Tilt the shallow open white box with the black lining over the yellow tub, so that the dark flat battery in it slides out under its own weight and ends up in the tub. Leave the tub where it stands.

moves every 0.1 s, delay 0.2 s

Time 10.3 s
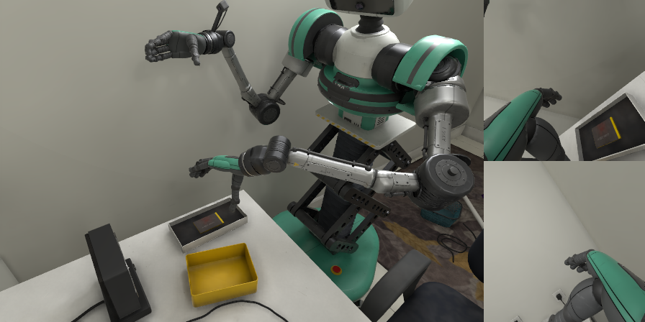C536 R458559445495516401404472501096t515488623i521606624m504606625r487607622l472604602e521632517 L483634400459590484565517426096t515521618i521386619m504385621r487384617l472387596e598600373

L496510506493506497500
L497507504495504498500
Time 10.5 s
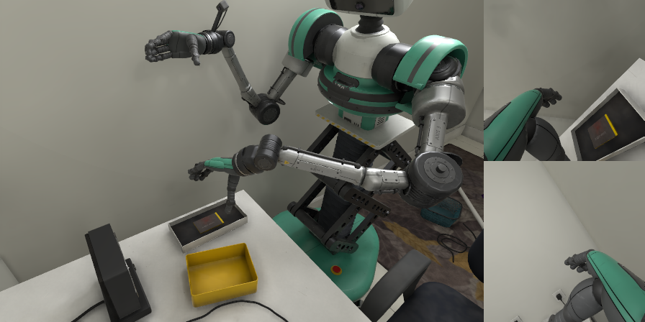C536 R458559445495516401404472501096t515488623i521606624m504606625r487607622l472604602e521632517 L481637402461590480559508420096t515521618i521386619m504385621r487384617l472387596e594599374

hold
hold
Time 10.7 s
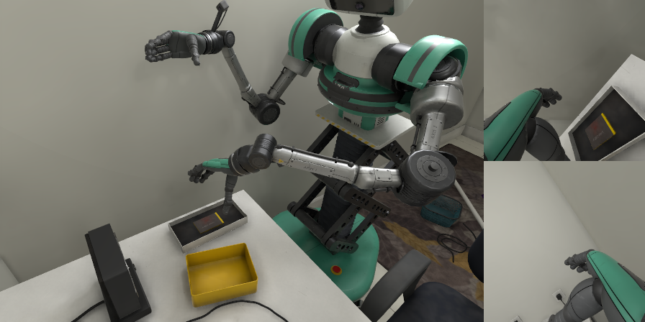C536 R458559445495516401404472501096t515488623i521606624m504606625r487607622l472604602e521632517 L480640403462589476555501416096t515521618i521386619m504385621r487384617l472387596e591599376

R501499500 L501501500
L500508500
